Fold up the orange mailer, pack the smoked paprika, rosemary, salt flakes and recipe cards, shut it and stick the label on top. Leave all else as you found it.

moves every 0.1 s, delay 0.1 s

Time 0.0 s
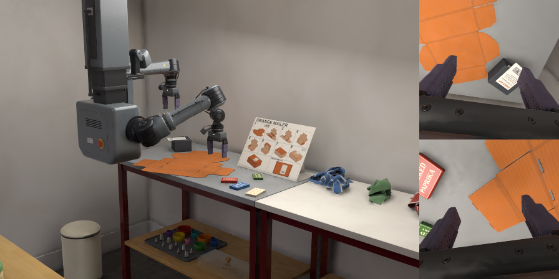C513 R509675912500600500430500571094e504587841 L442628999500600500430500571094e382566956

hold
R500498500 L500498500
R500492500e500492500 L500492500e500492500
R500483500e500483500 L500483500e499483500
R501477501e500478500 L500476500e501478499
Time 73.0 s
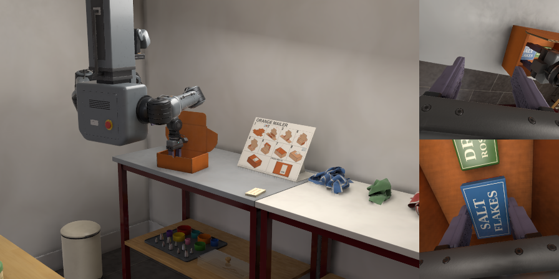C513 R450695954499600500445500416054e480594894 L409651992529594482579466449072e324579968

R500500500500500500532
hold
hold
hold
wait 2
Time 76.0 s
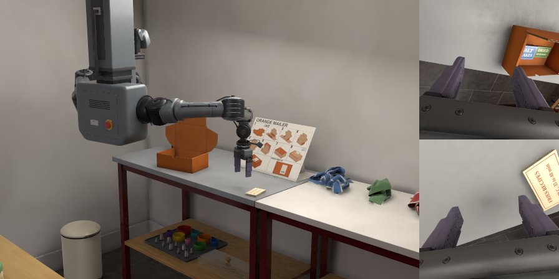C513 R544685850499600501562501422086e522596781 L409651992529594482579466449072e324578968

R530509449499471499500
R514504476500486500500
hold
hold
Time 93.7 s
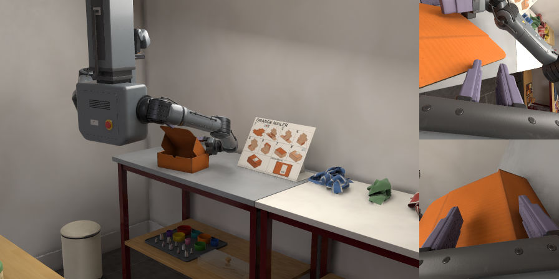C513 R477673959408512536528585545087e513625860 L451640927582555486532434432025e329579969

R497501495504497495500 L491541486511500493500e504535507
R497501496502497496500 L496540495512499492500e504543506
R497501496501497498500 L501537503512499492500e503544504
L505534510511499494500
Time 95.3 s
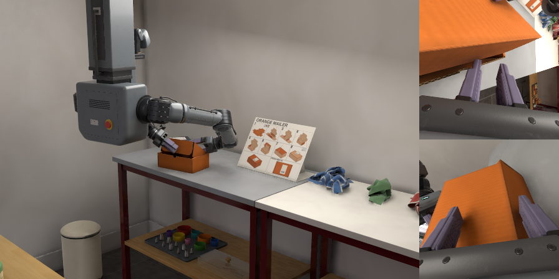C513 R475674956409526532541567562086e515615861 L454672930579558481535431437026e337598972

R499503496509499492500 L498512498494500505500
R497503496509499493500 L498508498497500503500
R498503497510500493500 L498502499
R497506496511500492500 L494498495
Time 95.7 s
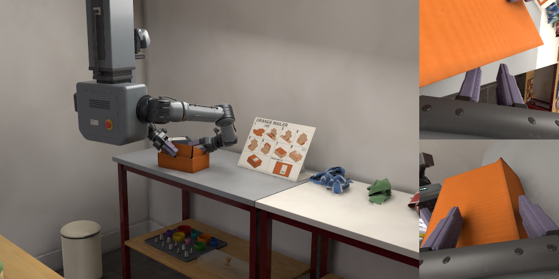C513 R475675955412531535547553571086e517610860 L453676929576560476538428442026e338599972

R496507495511500491500 L486493493
R496508495512500491500e505492493 L470485502e466488496
R497507496514500490500e506495491 L457477515e446483491
R497508496514500490500e505496491 L457473528e436486484
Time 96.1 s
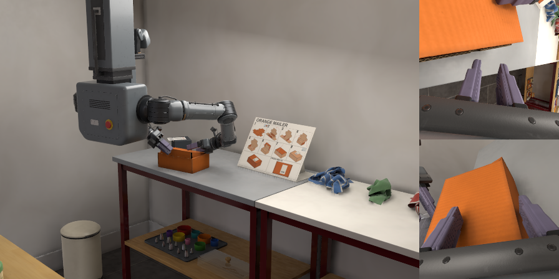C513 R473677953416535542553532579086e519607857 L441670931577560477538429441026e323595970

R498506497513500491500e506497490 L466473538499499499500e440496480
R500506498511500492500e504501491 L476481549496494496500e452504479
R499506498509500493500e503501493 L484491557494489493500e464509482
R500503499506500495500e502499496 L489497561492487491500
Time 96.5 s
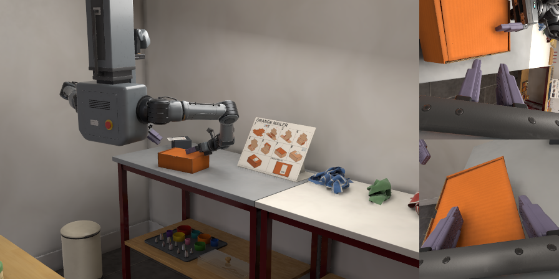C513 R473679952420536548555512583086e521606853 L429661951582554481539424448026e302596961

R500502499 L491501563492485491500
R503491499497500498500e502493496 L491503565492484491500
R506479500494499496500 L491502564492485490500
R511479498491499485500e502462497 L492502565492485489500
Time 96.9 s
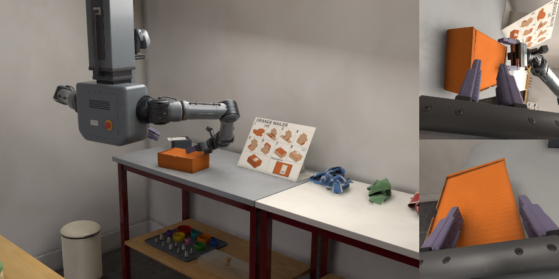C513 R473676952421539547555512583086e522605852 L426662976590542493537414465026e297599959

R516490493486499473500e497452503 L491502565492484490500
R519496488483498468500e491451510 L491502564492484490500
R520496488483498466500e484454518 L491502565492484490500
R521496487483498466500e478459524 L490503565492484490500
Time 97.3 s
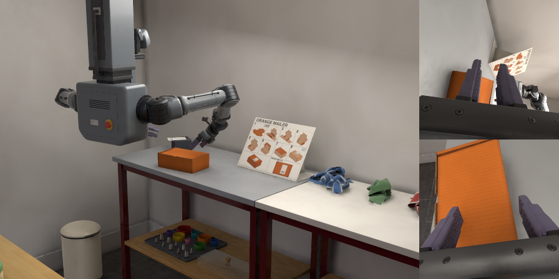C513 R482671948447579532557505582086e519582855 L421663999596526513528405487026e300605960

R522495486483498466500e473464529 L490502565492484490500
R523493486482498466500e467468533 L489502565492484490500
R522492488484498468500e466478535 L490502560493485491500
R513495493490499480500e477490523 L494502537495491494500
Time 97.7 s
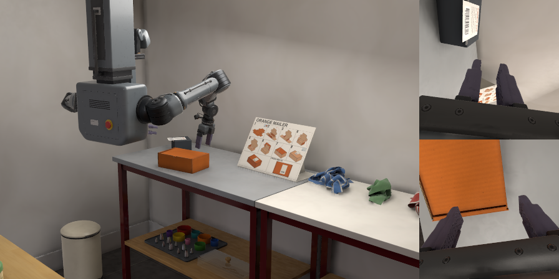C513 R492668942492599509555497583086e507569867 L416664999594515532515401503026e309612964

R504498497496500493500e491498510 L499501512
hold
L501499500
R499501501
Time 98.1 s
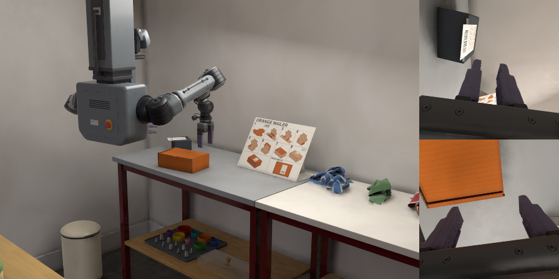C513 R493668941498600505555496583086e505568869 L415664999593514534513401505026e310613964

hold
R499501501
hold
hold
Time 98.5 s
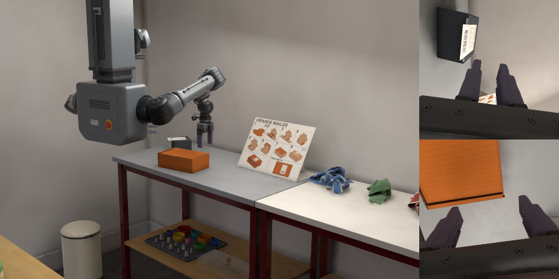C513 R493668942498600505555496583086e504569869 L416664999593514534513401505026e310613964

hold
R500500500500500500460 L511516505
R500500500500500500460 L521532509
R501500499500500499460 L526538509500501500500
L524534510
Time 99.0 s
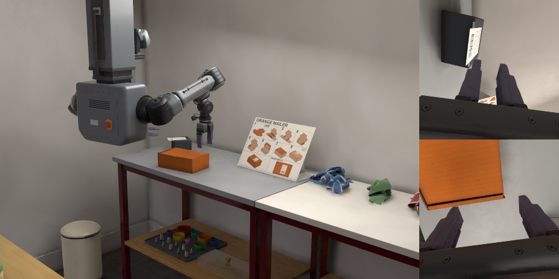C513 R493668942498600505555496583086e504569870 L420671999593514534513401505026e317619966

R500500500500500500460 L523523509
R500500500500500501460 L523511508500500500500
R500500501500500500472 L522504508
R500500501500500500500 L520501507
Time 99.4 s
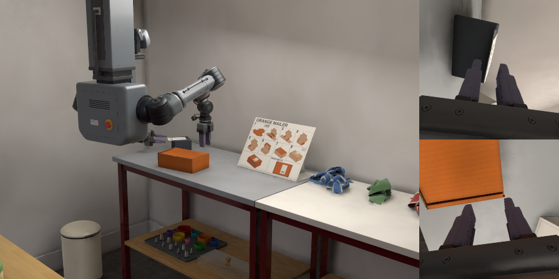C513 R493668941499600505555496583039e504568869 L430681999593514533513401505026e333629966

R500500500 L512500504
L504500502
hold
hold
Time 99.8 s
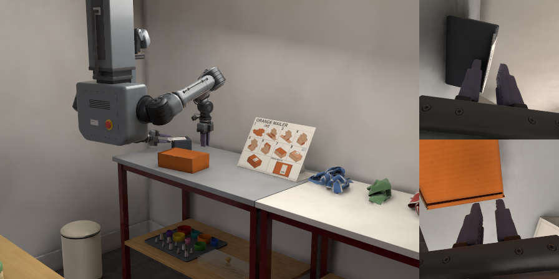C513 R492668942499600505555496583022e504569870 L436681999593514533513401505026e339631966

hold
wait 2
R501499499
hold
hold
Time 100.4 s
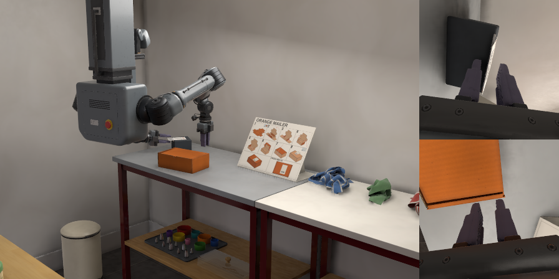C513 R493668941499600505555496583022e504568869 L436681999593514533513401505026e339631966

hold
L500500500500500500474
hold
hold
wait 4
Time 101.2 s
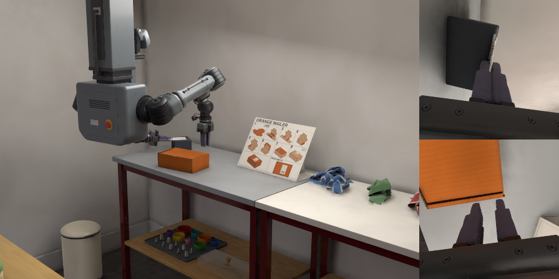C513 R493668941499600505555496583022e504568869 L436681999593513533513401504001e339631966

hold
L499496499
L496485498
L495479492500499500500
